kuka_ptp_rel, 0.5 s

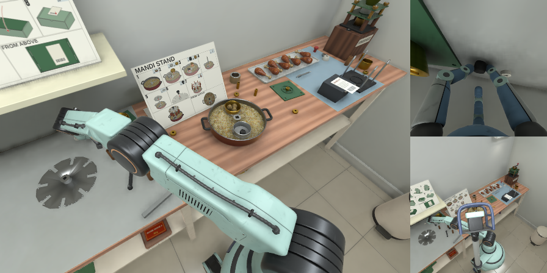R joints -27 68 39 -32 37 -27, 753 318 28, 59 0 -80, 23 96 16, 41, tips 0 -19 149, 15 17 156, -39 22 147. Torso joints 286. Base. Head -32 52. Camera 36 170 670, 52 -33 -79, -53 -85 0

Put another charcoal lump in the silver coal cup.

PTP_REL {A1 -1.98, A2 -8.65, A3 13.93, A4 -9.88, A5 0.95, A6 17.59}
GRIP(39.1)
SET_thumb({thumb_x 0.0, thumb_y 1.2, thumb_z 0.4})
